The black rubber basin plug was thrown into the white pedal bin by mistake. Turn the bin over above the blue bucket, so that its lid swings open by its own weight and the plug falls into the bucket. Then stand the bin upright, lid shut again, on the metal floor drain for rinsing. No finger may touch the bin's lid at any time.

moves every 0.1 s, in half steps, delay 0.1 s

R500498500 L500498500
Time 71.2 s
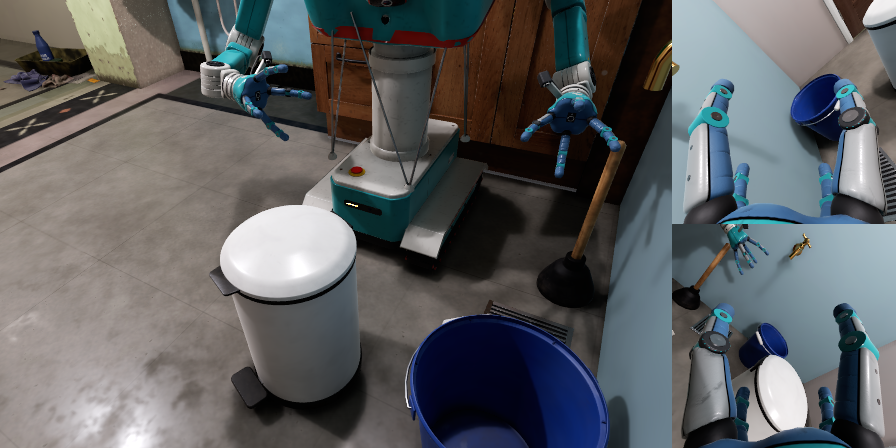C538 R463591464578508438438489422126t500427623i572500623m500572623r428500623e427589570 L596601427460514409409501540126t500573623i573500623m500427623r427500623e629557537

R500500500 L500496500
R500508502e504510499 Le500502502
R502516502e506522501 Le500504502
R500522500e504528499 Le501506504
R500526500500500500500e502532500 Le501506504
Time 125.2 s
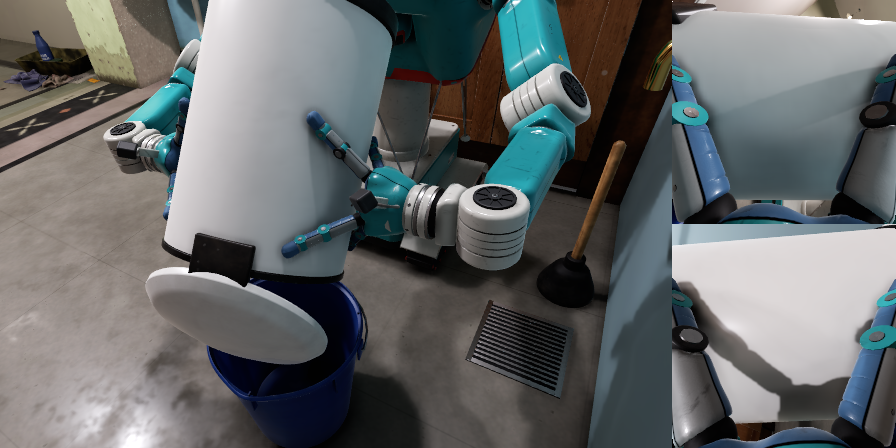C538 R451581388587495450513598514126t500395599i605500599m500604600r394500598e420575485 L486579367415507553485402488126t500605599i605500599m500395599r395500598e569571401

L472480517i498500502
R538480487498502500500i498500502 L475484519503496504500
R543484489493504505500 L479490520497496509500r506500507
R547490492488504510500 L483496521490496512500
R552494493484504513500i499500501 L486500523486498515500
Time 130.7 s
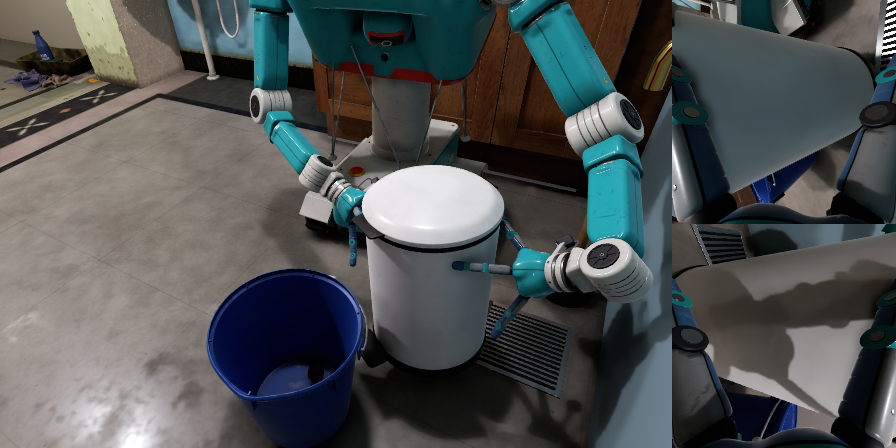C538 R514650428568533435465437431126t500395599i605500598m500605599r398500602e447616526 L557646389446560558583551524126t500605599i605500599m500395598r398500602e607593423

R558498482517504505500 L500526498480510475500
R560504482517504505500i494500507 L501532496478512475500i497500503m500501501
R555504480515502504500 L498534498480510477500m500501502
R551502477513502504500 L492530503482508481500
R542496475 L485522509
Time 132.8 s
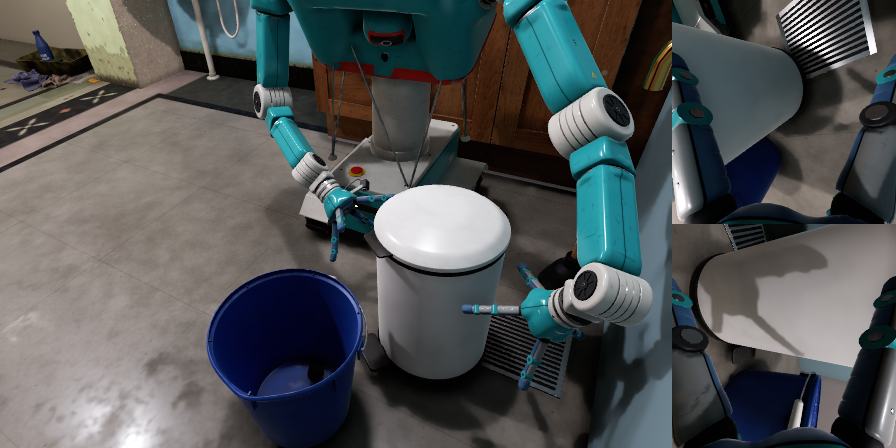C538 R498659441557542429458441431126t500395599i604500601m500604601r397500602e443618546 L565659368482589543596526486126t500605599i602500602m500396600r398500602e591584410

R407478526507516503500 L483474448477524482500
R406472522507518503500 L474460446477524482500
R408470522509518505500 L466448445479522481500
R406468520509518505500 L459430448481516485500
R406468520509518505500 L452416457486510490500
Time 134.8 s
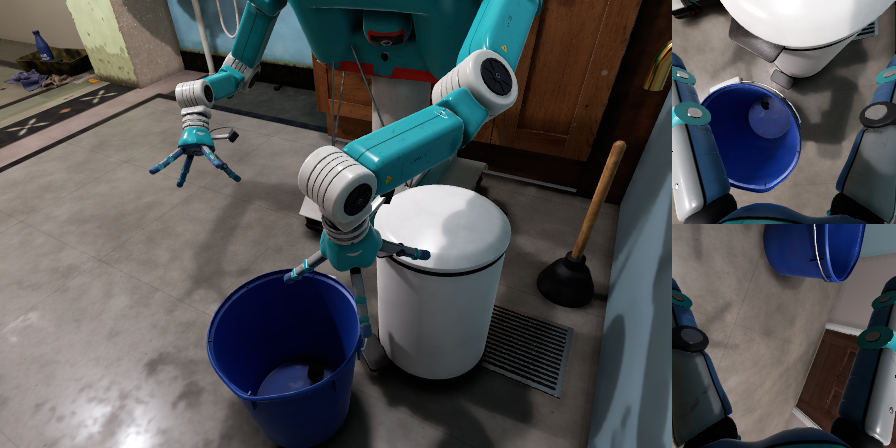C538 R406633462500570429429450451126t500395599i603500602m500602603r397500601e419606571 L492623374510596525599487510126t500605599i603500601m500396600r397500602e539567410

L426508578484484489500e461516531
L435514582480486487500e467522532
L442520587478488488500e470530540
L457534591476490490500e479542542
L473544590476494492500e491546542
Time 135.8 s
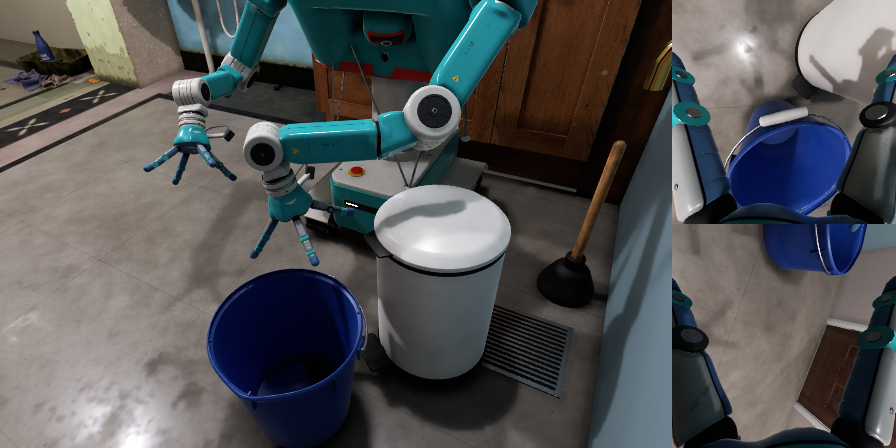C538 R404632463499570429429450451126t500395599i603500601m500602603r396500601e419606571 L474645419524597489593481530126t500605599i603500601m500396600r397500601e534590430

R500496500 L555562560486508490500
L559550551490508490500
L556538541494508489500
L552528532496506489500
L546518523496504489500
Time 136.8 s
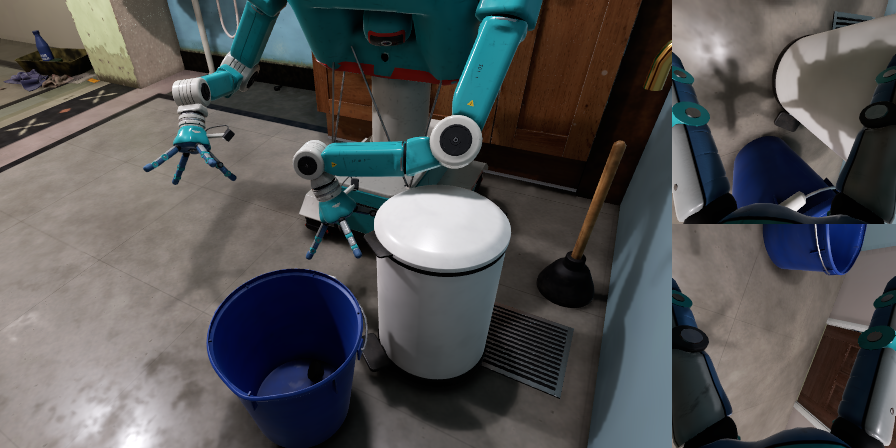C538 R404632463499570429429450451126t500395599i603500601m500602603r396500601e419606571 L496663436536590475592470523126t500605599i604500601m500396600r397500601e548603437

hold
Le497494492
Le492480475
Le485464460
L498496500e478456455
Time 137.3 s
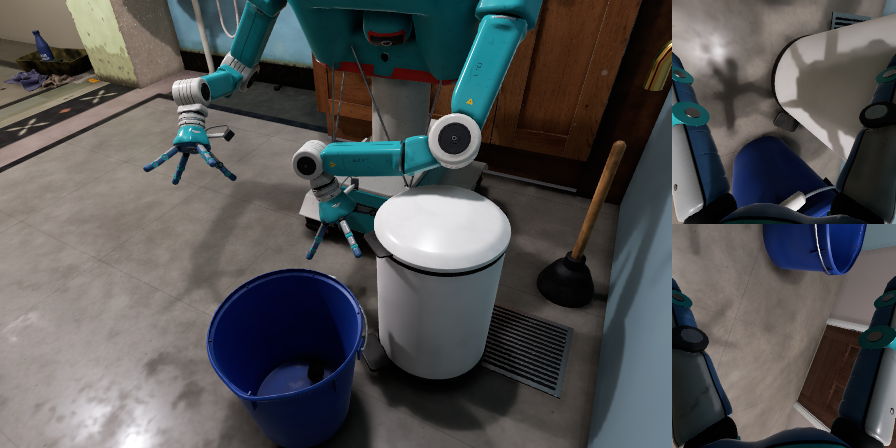C538 R404632463499570429429450451126t500395599i603500601m500602602r396500601e419606571 L496663436536590475592469523126t500605599i604500601m500396600r397500601e545599432

Le475452458
Le473450462
L500496498e470446467
Le467444473
Le464442478
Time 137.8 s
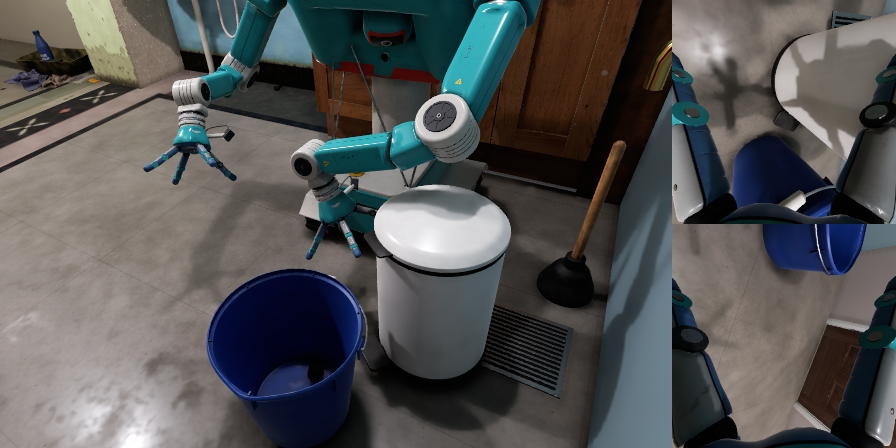C538 R404632463499570429429450451126t500395599i604500601m500602602r396500601e419606571 L496663436536590475592469523126t500605599i604500601m500396600r396500601e537585422

L500496500500500502500e461442484
Le460442491
L498494500e455440500
Le454442506
Le453446512
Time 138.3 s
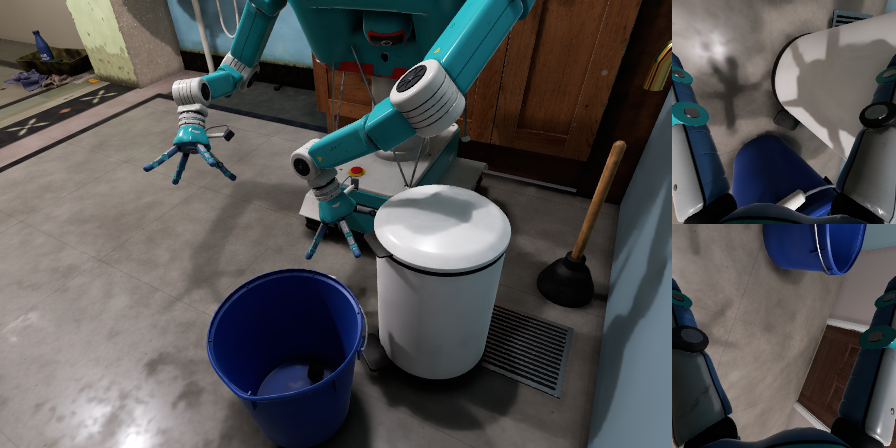C538 R404632462499570429429450451126t500395599i604500601m500602602r396500601e419606571 L496663436536590475592469523126t500605599i604500600m500396600r396500601e525568420

Le466462512
hold
hold
L500498500
hold
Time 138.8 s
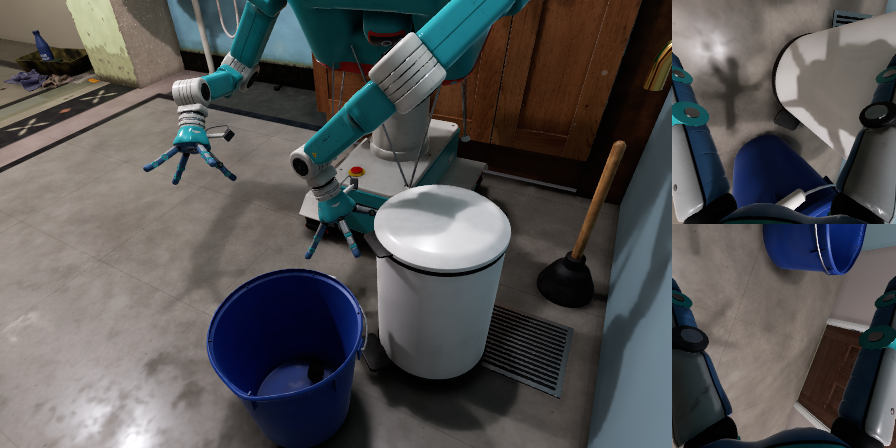C538 R404632463499570429429450451126t500395599i604500601m500602602r396500601e419606571 L496663436536590475592469523126t500605599i604500600m500396600r396500600e521563422

hold
L509502490497498496500
L519510481495496493500
L523514478494494491500
L523514478494494491500
L523514478495496493500
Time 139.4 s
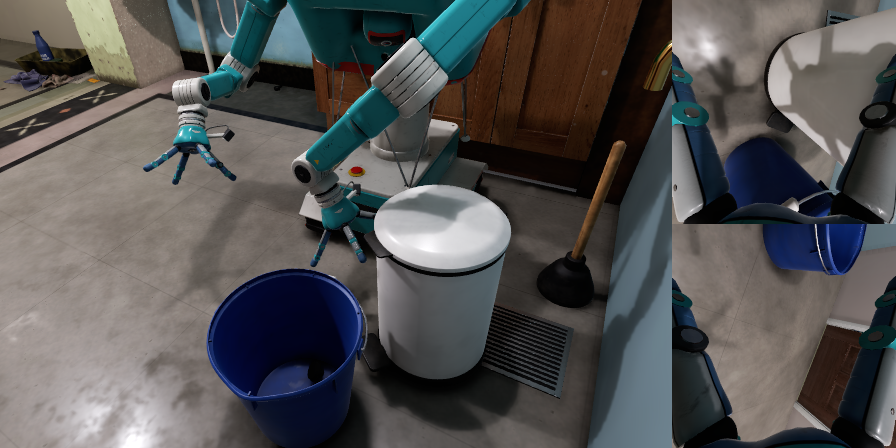C538 R404632463499570429429450451126t500395599i604500601m500602602r396500601e419606571 L500666432542587473590465527126t500605599i604500600m500396600r396500600e522567422

L523514478495496493500
L523508482497496494500
L530504487497500496500e509496490
L536500488
L541500491498502500500
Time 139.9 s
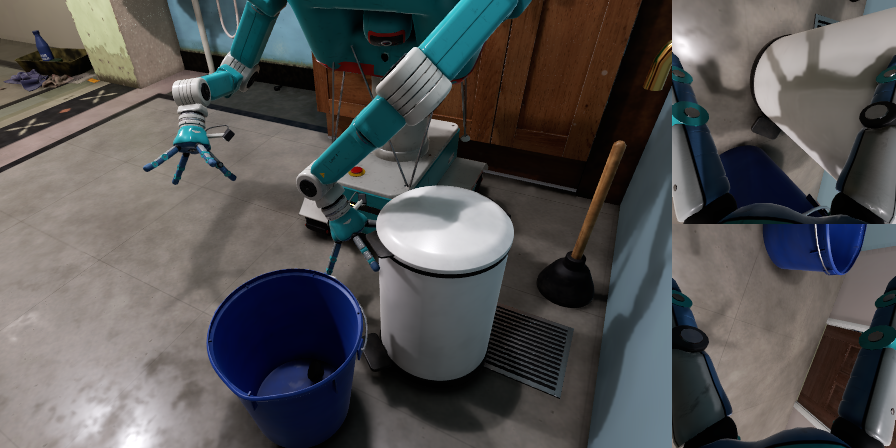C538 R404632463499570429429450451126t500395599i604500601m500602602r396500601e419606571 L507668428548583472586461532126t500605599i604500600m500396600r396500600e524568421

L547502490
L555502491500500498500
L563502491
L568502492498498498500r498500498
L570502492e540502471
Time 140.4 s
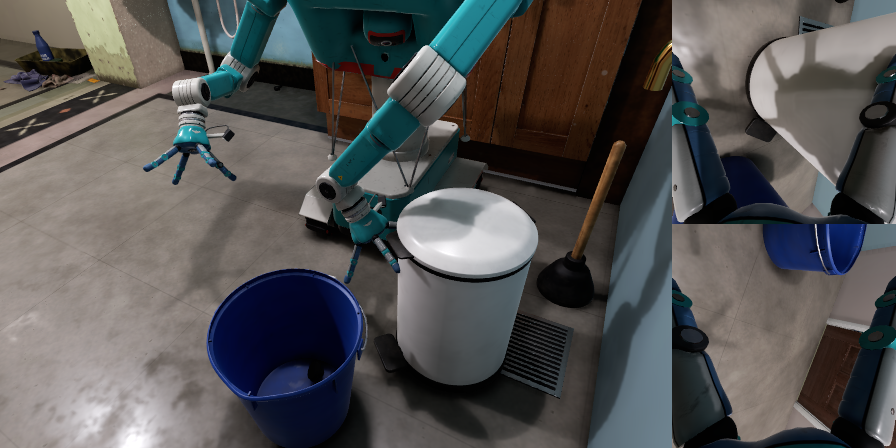C538 R404632463499570429429450451126t500395599i604500601m500602602r396500601e419606571 L520668426550581470585459531126t500605599i604500600m500396600r395500599e530567415

L572502494500496500500e548506470
L574504493500496498500
L576504491498494498500e550508473
L572504492498494498500e560512471
L570502492500492500500r498500497
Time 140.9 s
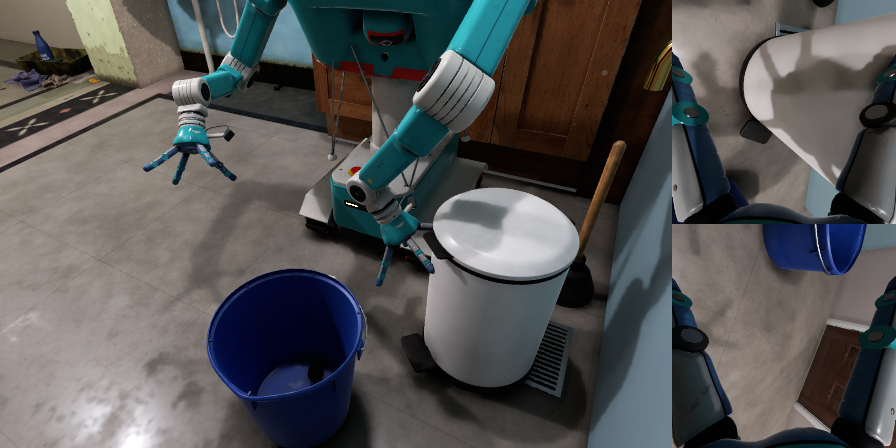C538 R404632463499570429429450451126t500395599i604500601m500603602r396500601e419606571 L537669423553578468584456532126t500605599i604500600m500396600r395500599e541569409

L564502495500492500500
L560502494e547504480
L552500495500494502500e554510483
L548500496500494500500e546508486
L542502497r499500498
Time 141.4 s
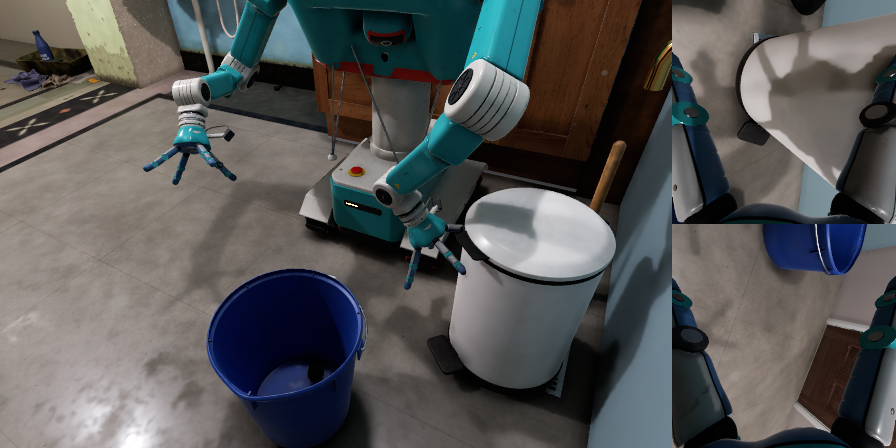C538 R404632463499570429429450451126t500395599i604500601m500603602r396500601e419606571 L551669422555577468583454533126t500605599i604500600m500396600r395500599e551570405

L538502498498494502500
L530500499
L524500500500494502500
L516500499
hold
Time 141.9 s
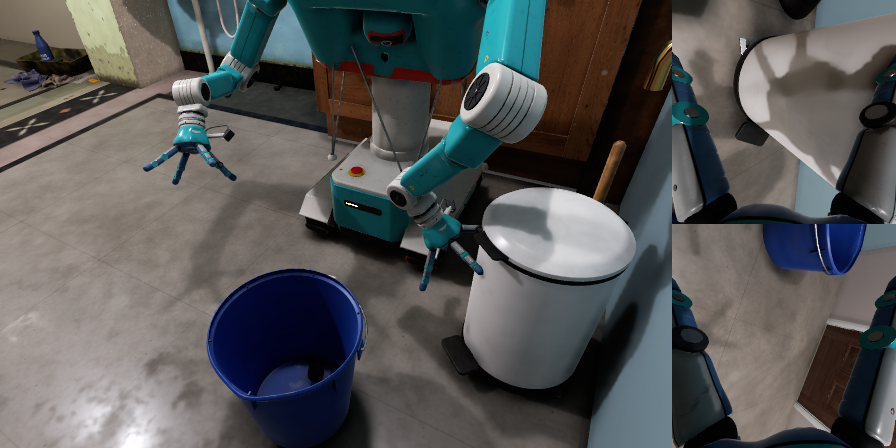C538 R404632463499570429429450451126t500395599i604500601m500603602r396500601e419606571 L557670421557576467582454534126t500605599i604500600m500396600r395500599e554570404

hold
L491496508501494504500
L476492512t500497503i496500504m500504504r502500503
L459482511503492506500t500489509i488500510m500512510r511500510
L448470507505490507500t500490509r511500510
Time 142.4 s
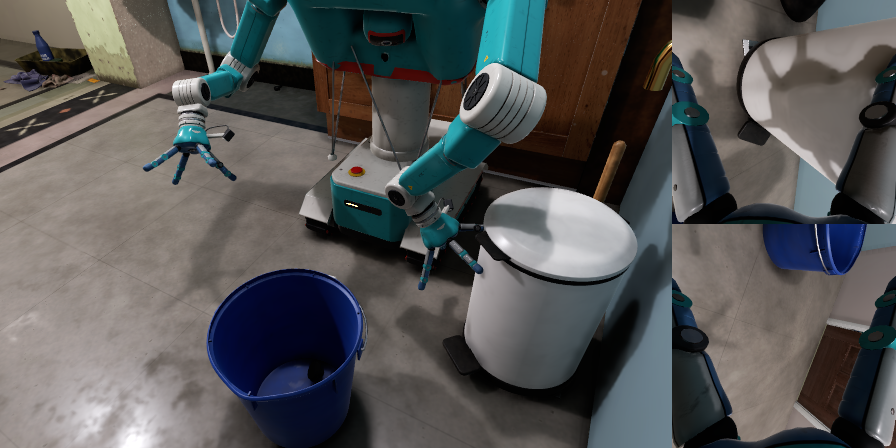C538 R404632463499570429429450451126t500395599i604500601m500603602r396500601e419606571 L554669423556577469581455536126t500602602i601500603m500399603r397500601e553570404

L438462505505488507500i491500507m500509507r513500510
L428458504505486507500i489500507m500511507r513500509e473472498
L418452506503486508500t500501497i489500508m500512508r512500508e466470502
L416450508499486508500t500495502i490500506r510500506e465474506
L413454513495486509500t500493505i488500508m500512508r513500508e461480511
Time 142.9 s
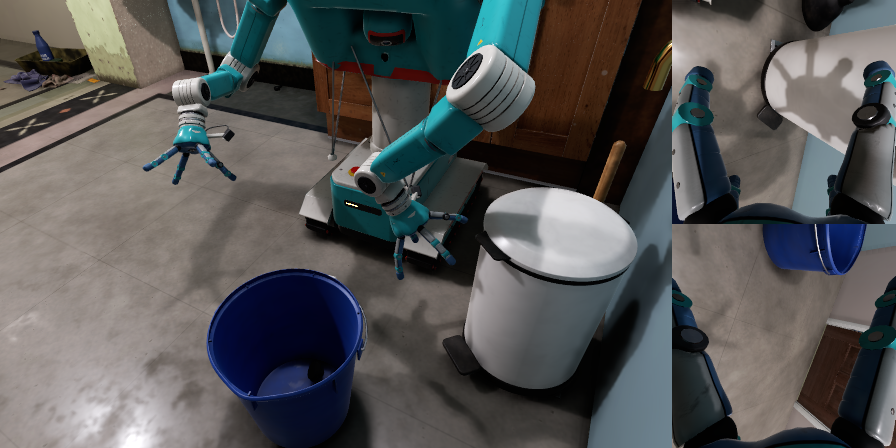C538 R404632462499570429429450451126t500395599i604500601m500603601r396500601e419606571 L534658424554581479579458544126t500592610i584500616m500416616r416500616e545562404

L412456517492488512500t500488508i487500506m500512506r512500506e454484516
L410460521488490512500t500488508i487500504m500513504r511500504e449486523
L409466524484490515500t500488508i486500502m500513502r511500502e444490530
L410476521479492518500t500490505i489500500m500512500r512500500
L415486514475494522500t500490503i495500500m500505500r505500500
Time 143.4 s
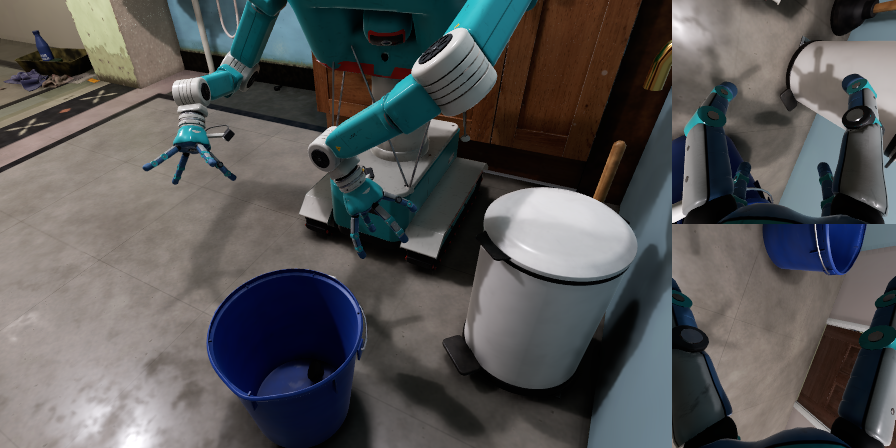C538 R404632463499570429429450451126t500395599i604500601m500603601r396500601e419606571 L509648429547585475578473557126t500576621i565500623m500434623r433500623e531559411

L424492505474498525500t500490501i497500500m500504500r505500500
L435498497476502526500t500490500m500501500r502500500
L443502485478506528500t500494501i490500501m500510501r510500501
L449502476483508531500t500485503i472500500m500527500r528500500
L455498465487510531500t500498500i499500500m500501500r501500500e501486494
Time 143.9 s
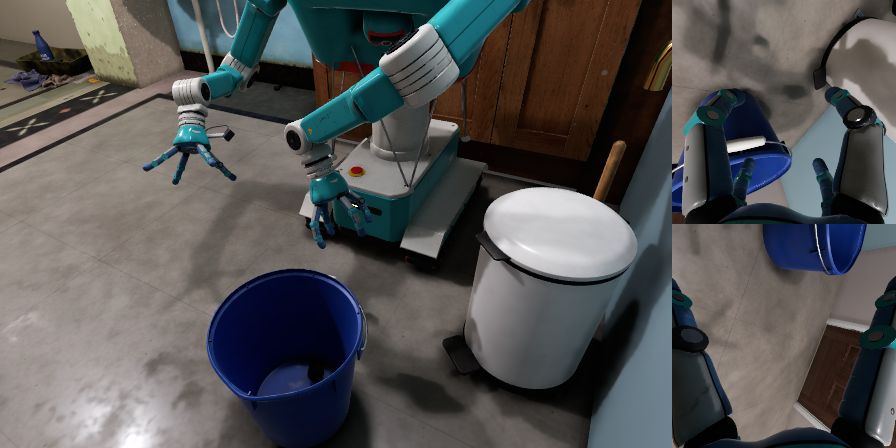C538 R404632463499570429429450451126t500395599i604500601m500603601r396500601e419606571 L489648428525586456581506559104t500562624i556500624m500444624r444500624e524559417

L460494458491512530500i509500499m500491499r491500499e510482486
L461488452497514529500t500505498r485500499e520482476
L463484451502514524500e524480474
L468480455505512519500
L471478460505510515500
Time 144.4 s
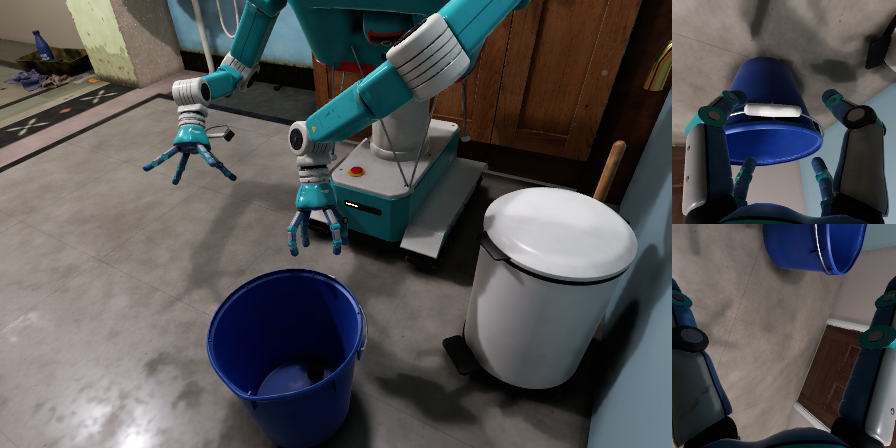C538 R404632463499570429428450451126t500395599i604500601m500603601r396500601e419606571 L477646415497588452582529549106t500560624i559500623m500441623r441500623e529553411

L477482470504506511500
L482486477505504507500
L490490488
hold
hold
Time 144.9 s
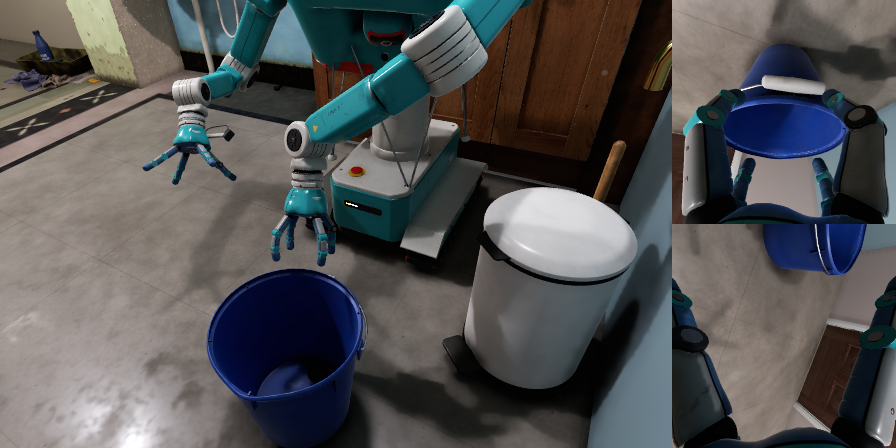C538 R404632463499570429429450451126t500395599i604500601m500604601r396500601e419606571 L472643409489589456582534547107t500560623i560500623m500440623r440500623e532551409

hold
L498514502
L495532505
L492548503498502500500
L493556497498502498500e486542525
L496560490e486544527
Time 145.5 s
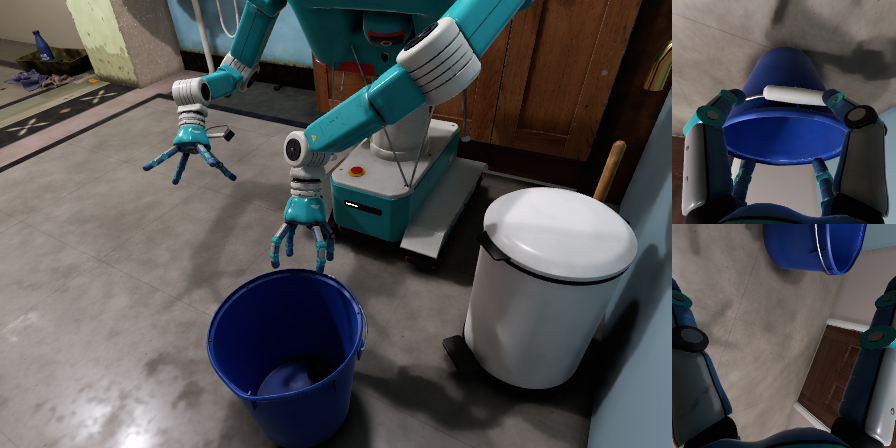C538 R404632463499570429429450451126t500395599i604500601m500604601r396500601e419606571 L471652409488589455582534546107t500560623i560500623m500440623r440500623e529559413

L496558487498502500500e492546526
L498554486498502500500e494544525
L498542490
L499530492
L499522494
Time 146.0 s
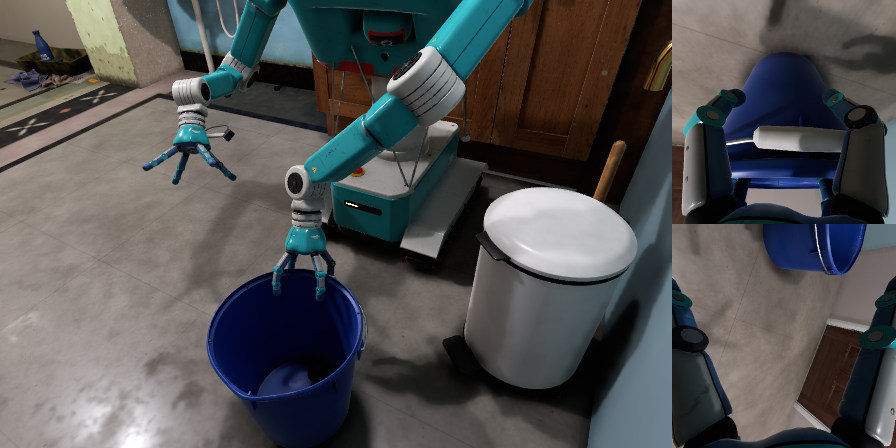C538 R404632463499570429429450451126t500395599i604500601m500604601r396500601e419606571 L470666406489588455583533545107t500560623i560500623m500440623r440500623e528570419

hold
L500500500
hold
Lt500494500i496500500m500504500r504500500
Lt500486500i488500500m500512500r512500500
Lt500488500i488500500m500512500r512500500
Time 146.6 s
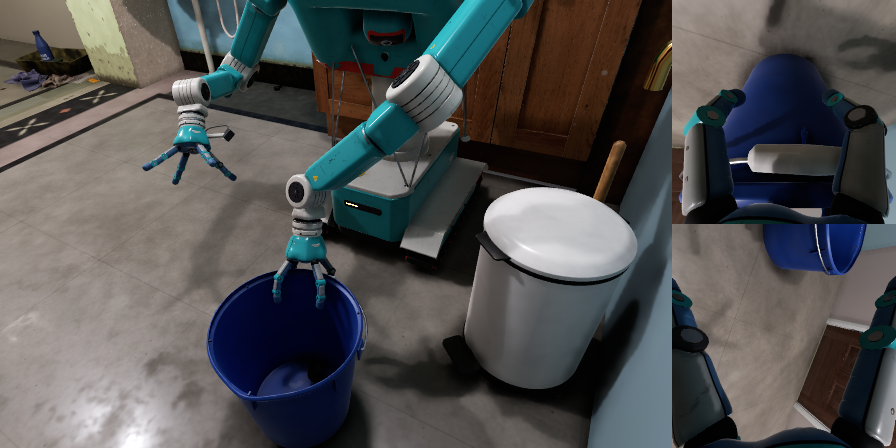C538 R404632463499570429429450451126t500395599i604500601m500604600r396500601e419606571 L470669406489588455583534545101t500557624i558500623m500442623r442500623e528571420

Li488500500m500512500r512500500
Lt500497500i488500500m500512500r512500500
Lt500498500i488500500m500512500r512500500
Lt500495500i488500500m500512500r512500500
Lt500493500i489500500m500511500r511500500
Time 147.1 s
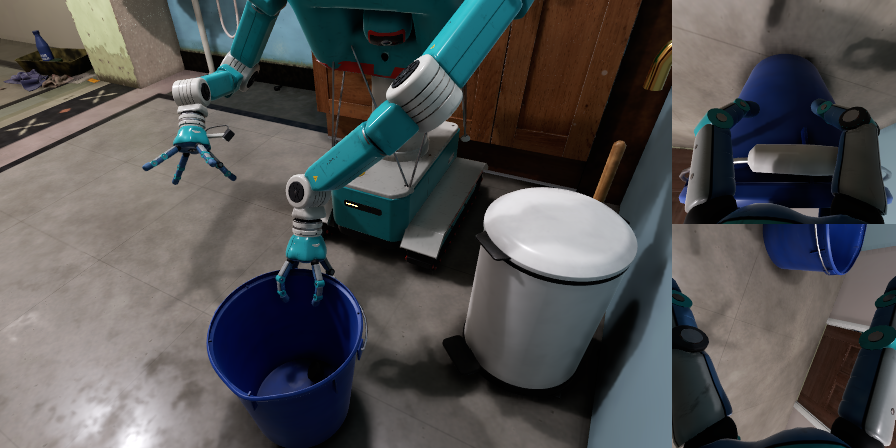C538 R404632463499570429429450451126t500395599i604500601m500604600r396500601e419606571 L470669406489588455583534545072t500546624i539500623m500460623r461500623e528571420

Lt500489500i495500500m500505500r505500500
Lt500488500i496500500m500504500r504500500
Lt500495499i492500498m500508498r508500498
Lt500497500i498500500m500502500r502500500
Lt500495499i495500499m500505499r505500499
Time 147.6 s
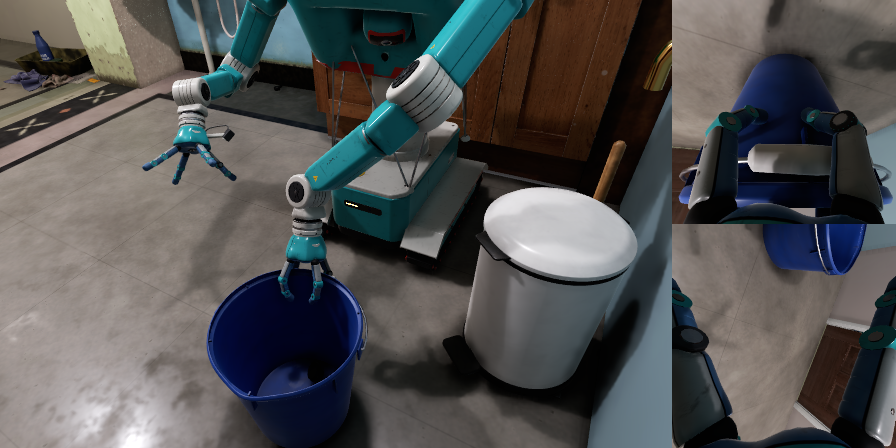C538 R404632463499570429429450451126t500395599i604500601m500604600r396500601e419606571 L470669406489588455583534545049t500533623i529500623m500471622r471500623e528571420

Lt500491498i492500498m500508498r508500498
Lt500495500i497500501m500503501r503500501
Lt500499501i497500501m500502501r503500501
Lt500503501i503500501m500502501r502500501
Lm500504500r504500500
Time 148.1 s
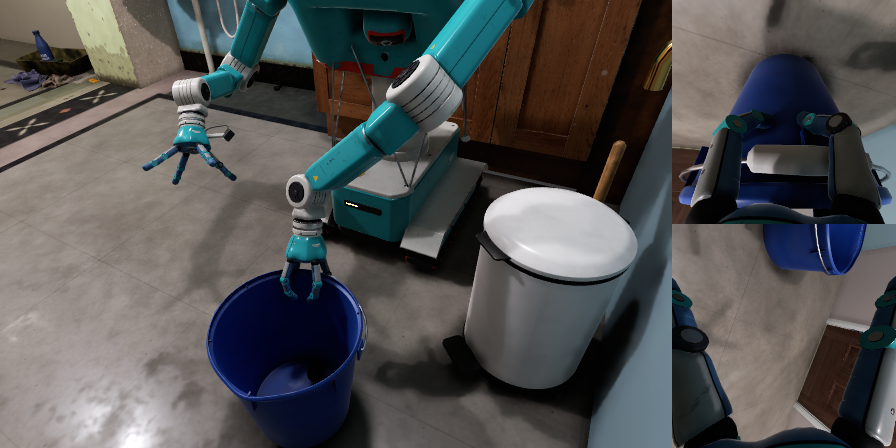C538 R404632463499570429429450451126t500395599i604500601m500604600r396500601e419606571 L470669406489588455583534545039t500528623i525500623m500476623r476500623e528571420

Lm500505500r505500500
Lm500504500r505500500
Li501500500m500504500r505500500
Lm500505500r505500500
Lr505500500
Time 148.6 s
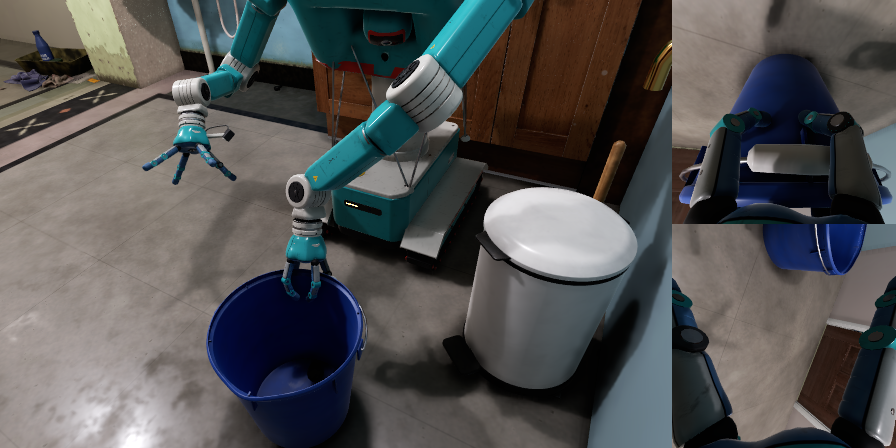C538 R404632463499570429429450451126t500395599i604500601m500604600r396500601e419606571 L470669406489588454583534545035t500530623i528500623m500482623r483500623e528571420

Lm500505500r505500500
Lm500505500r505500500
Lm500505500r505500500
Lm500505500r505500500
Lm500505500r506500500
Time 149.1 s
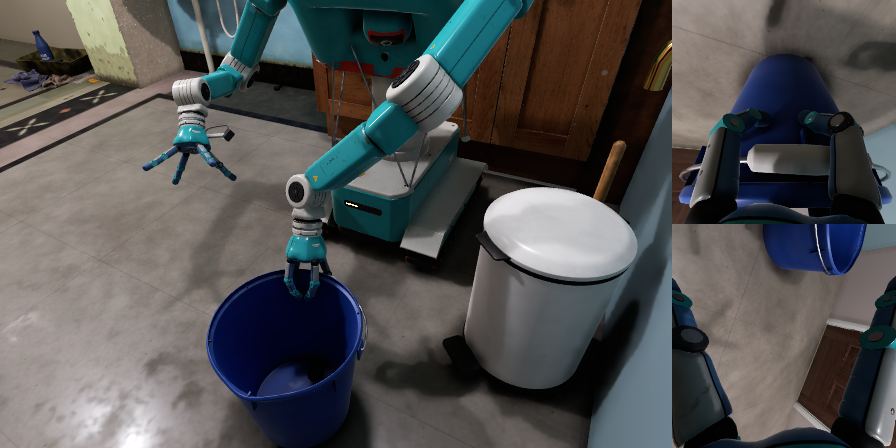C538 R404632463499570429429450451126t500395599i604500601m500604600r396500601e419606571 L470669406489588454583534545028t500530623i528500623m500489623r490500623e528571420

Lm500505500r506500500
Lm500506500r506500500
Lm500506499r505500499
Lt500494498i493500498m500508495r508500495
Lt500487495i482500493m500518488r518500487
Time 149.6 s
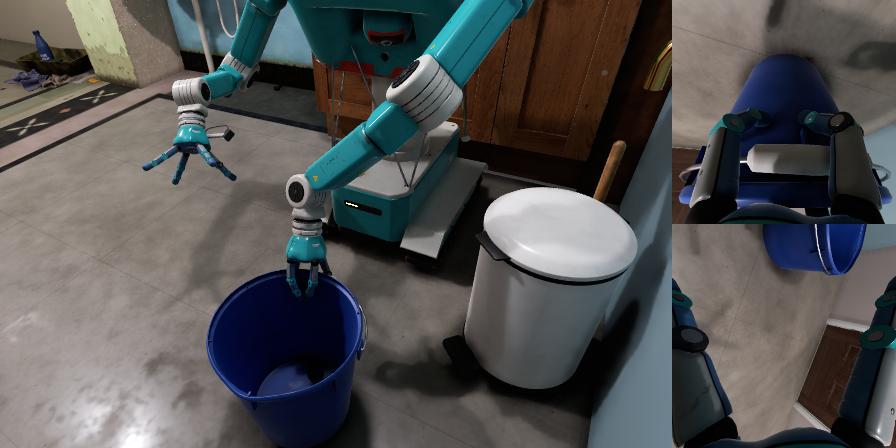C538 R404632463499570429429450451126t500395599i604500601m500604600r396500601e419606571 L470669406489588455583534545023t500529623i527500623m500493624r494500624e528571420

Lt500495500i496500500m500505499r503500499
Lt500500501i499500500m500507497r507500497
Lt500497499i494500498m500515491r514500492
Lt500490495i486500493m500522484r522500484
Li486500493r521500485
Lt500490496i486500494m500524484r524500487
L500494500498500498500
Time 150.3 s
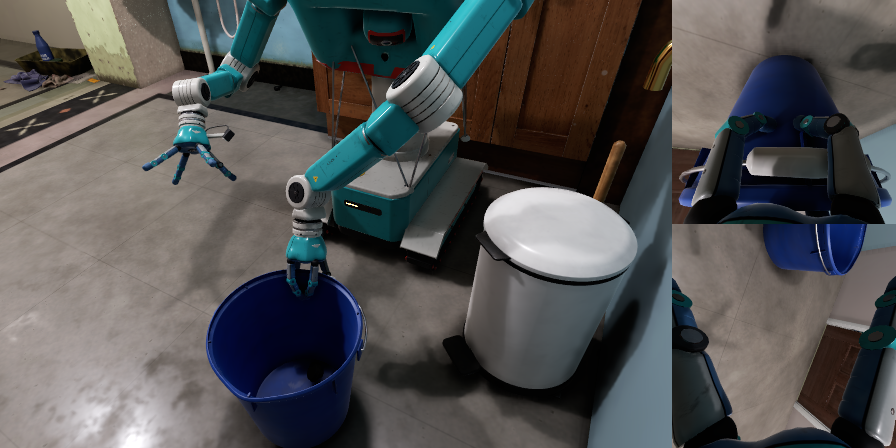C538 R404632462499570429429450451126t500395599i604500601m500604600r396500601e419606571 L470669406489589455583533545016t500522621i520500621m500493624r497500622e528571420

Li485499494m499526483r523499487
Lt500490497i485499494m499527481r524499484
Lt500489496i484499493m499529478r521499485
Lt500488495i483499491m499531476r521499484
Li482499491m500532475r522499484
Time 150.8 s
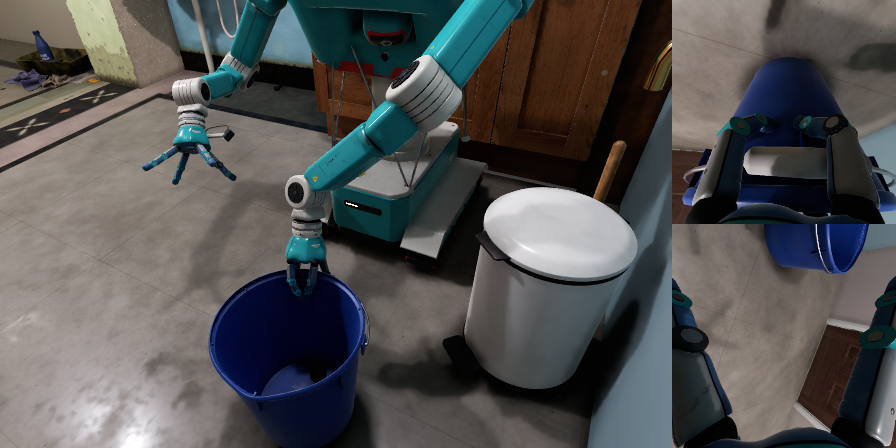C538 R404632462499570429429450451126t500395599i604500601m500604600r396500601e419606571 L470669406490589455583532545016t500522621i519500621m500493624r501500623e528571420

Li482498491r522498484
L500492500i482498491r522498484
Li482498491r522498484
Li482498491m500532474r522498483
Li482497491r522498483
Li482497491r522497483
L504494497i482497491r522497484
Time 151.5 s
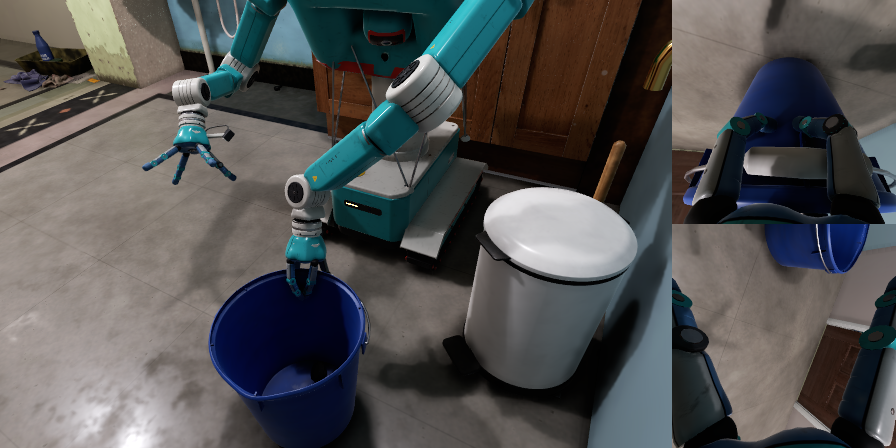C538 R404632462499570429429450451126t500395599i604500601m500604600r396500601e419606571 L470669406490589455583532545015t500522621i519500621m500493624r502500623e528571420

L513494492496496501500i482497491r522497484
L522494484496494501500i482496491r522497483
L527496479498492500500i483496491m500533473r522496483
L533496478498490500500i483496491r522496483
L540494473496488501500i483496491r522496484
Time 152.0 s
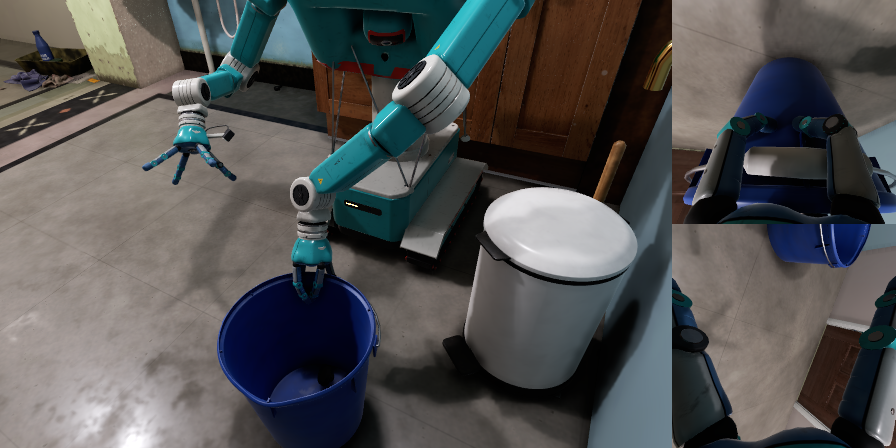C538 R404632462499570429429450451126t500395599i604500601m500604600r396500601e419606571 L475669402492589455581532549015t500522621i519500621m500493624r502500623e532570416

L546494470496488501500i483495491r522496483e522490476
L549494465496486501500i483495491m501533472r521496483e526488475
L554494462498484500500i483495492m501533472r522496484e532490474
L560494459498484500500t500489496i483495492m501534472r521495484e536492476
L564494461496484501500i483495492r521495484e538492475
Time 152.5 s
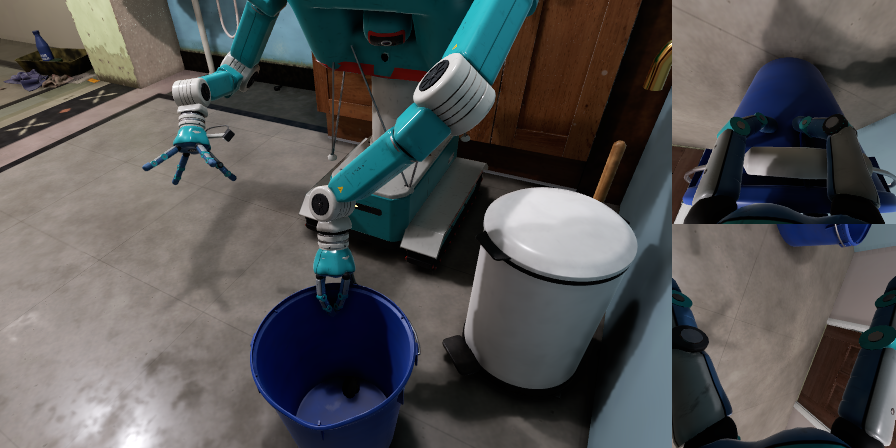C538 R404632462499570429429450451126t500395599i604500601m500604600r396500601e419606571 L489669392498589454573533560015t500522621i519500621m500493624r502500623e541568409

L564494461496482499500i483495492m501534471r521495484e539492477
L565496463498482498500i483495492m501534471r521495484e539494479
L565494463498482500500t500490495i483495491m501534470r521495484e539492481
L567494462496484501500i483494491m501534470r521495484e540490483
L567494464496484499500i483494491m501535469r521495484
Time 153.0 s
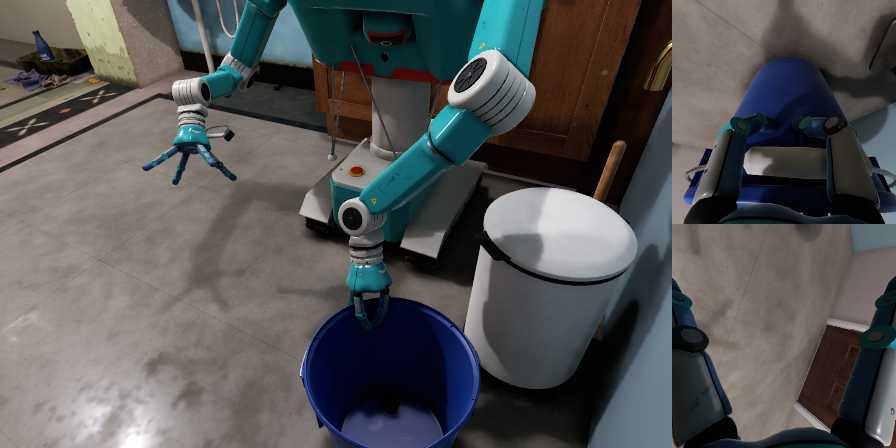C538 R404632462499570429429450451126t500395599i604500601m500604600r396500601e419606571 L507669381505589455562533571015t500522621i519500621m500493624r502500623e553565403

L567494466498484498500t500490496i483494491m501535469r521495484
L563494467498484498500i483494491m501535469r521495484
L556494470496486499500i483494491m501535468r521494484
L553494475496486501500t500491496i483494491m501535468r521494484e527492491
L547494480498488500500i483494491m501535468r521494484
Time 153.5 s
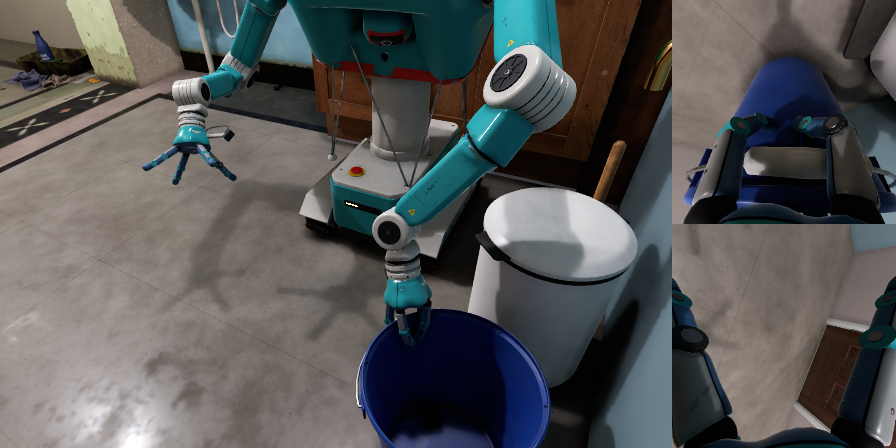C538 R404632463499570429429450451126t500395599i604500601m500604600r396500601e419606571 L524669372512589456552533579015t500522621i519500621m500493624r502500623e563563399

L541494481498490498500i483494492m501536468r521494485
L536494484496492499500t500490496i482494491m501536466r521494484
L528494487496494499500i482494491m501537466r521494484
L521494490498496498500i482493491m501537466r521494484
L515494493498496498500i482493491m501537466r521494484
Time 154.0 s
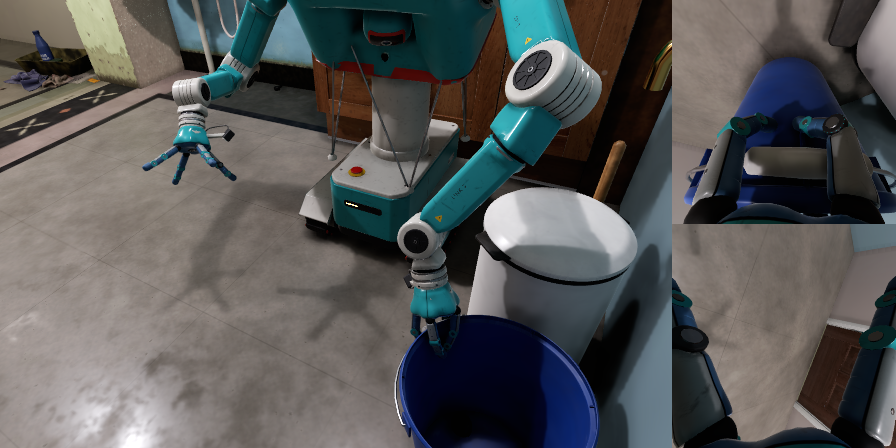C538 R404632462499570429429450451126t500395599i604500601m500604600r396500601e419606571 L534669368515589457545533583015t500522621i519500621m500493624r502500623e569562398

L509494494t500491497i482493491m501537465r521494484
L504494499i482493491m501537465r521494484
Li482493491m501537464r521493484
Li482493491m502537464r521493484
L500494500i482493491m502537464r521493484
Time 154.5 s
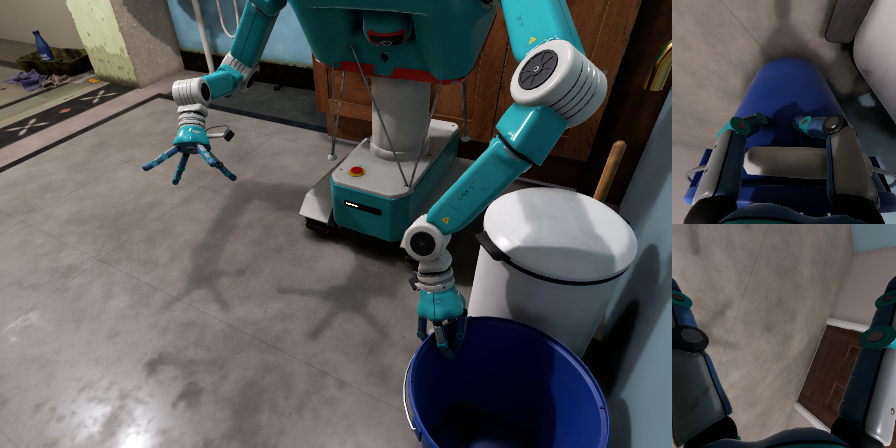C538 R404632462499570429429450451126t500395599i604500601m500604600r396500601e419606571 L536669367516589457544533584015t500522622i519500621m500493624r502500623e570562398

Lt500495498i490497496m501522485r511497493
Lt500501500i499500500m500501500r501500500
Lt500502500i501500500m500499500r498500499
Lt500502500i502500500m500498500r497500499
Lt500502500i503500500m500498499r496500499
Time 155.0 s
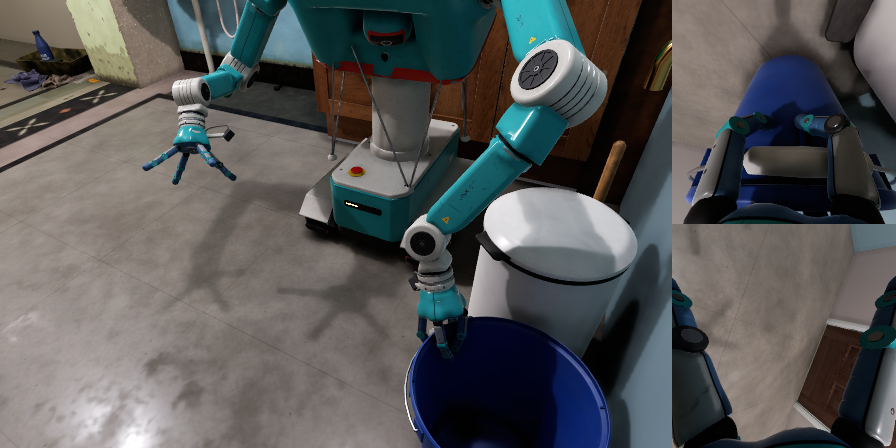C538 R404632463499570429429450451126t500395599i604500601m500604600r396500601e419606571 L536669367516589457544533584022t500525622i521500622m500489625r500500622e570562398

Lt500507500i508500500m500490498r486500500
Lt500518500i520500500m500472496r469500501
Lt500529499i531500499m500462495r466500501
Li523500500m500473499r468500501
Lt500508500i509500500m500487500r479500500
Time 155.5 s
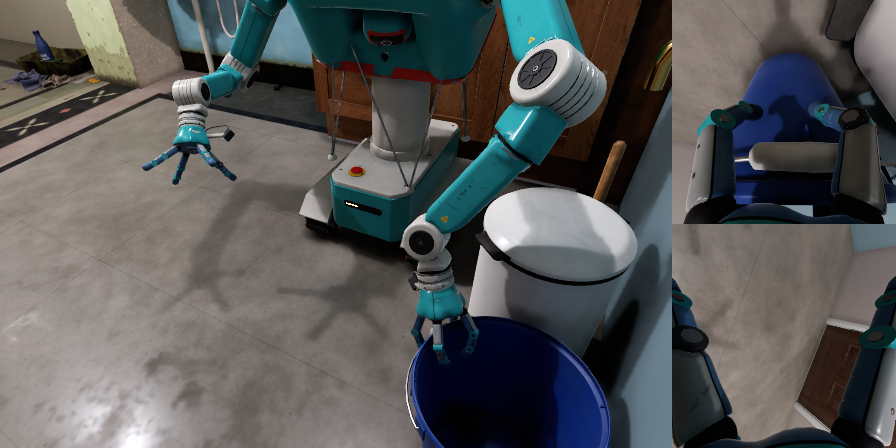C538 R404632463499570429429450451126t500395599i604500601m500604600r396500601e419606571 L536669367517588456544533583081t500552622i548500623m500458622r467500623e569562398

Lt500495501i497500501
Lt500491501m500501501
Lt500493501m500501501
Lt500496500i498500500
hold
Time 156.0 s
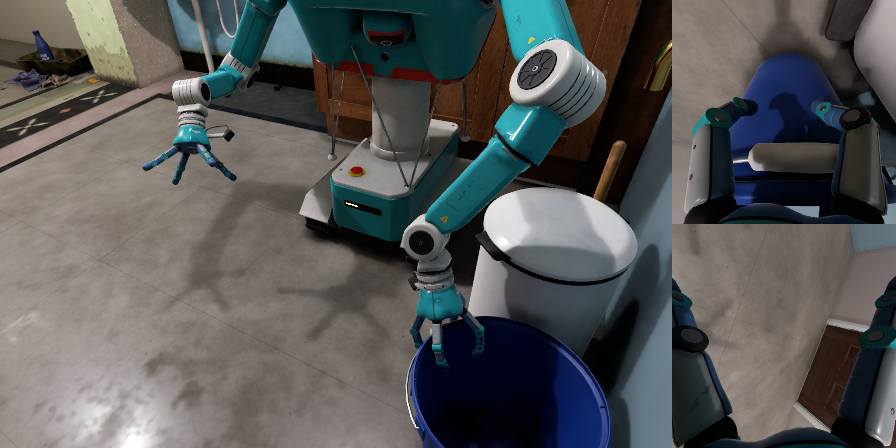C538 R404632463499570429429450451126t500395599i604500601m500604600r396500601e419606571 L536669367517588456544533583076t500545623i545500623m500456623r456500623e569562398

hold
Lt500504500i505500500m500495500r495500500
Lt500505500
Li504500500
hold
L498488502t500507500i507500500m500492500r492500500
L497476505t500513500i513500500m500487500r486500500
